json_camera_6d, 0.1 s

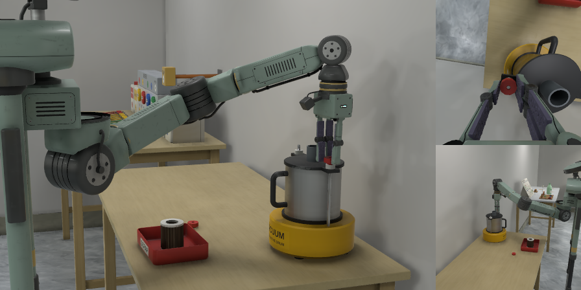R 266 23 1482, -1 98 18, -43 -17 89, 30. Base. Camera 557, 0 -98 -19
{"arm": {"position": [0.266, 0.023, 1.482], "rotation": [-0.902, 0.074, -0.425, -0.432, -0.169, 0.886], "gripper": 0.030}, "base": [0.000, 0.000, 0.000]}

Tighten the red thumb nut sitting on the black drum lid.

{"arm": {"position": [0.266, 0.023, 1.483], "rotation": [-0.859, 0.089, -0.505, -0.512, -0.161, 0.843], "gripper": 0.040}, "base": [0.000, 0.000, 0.000]}
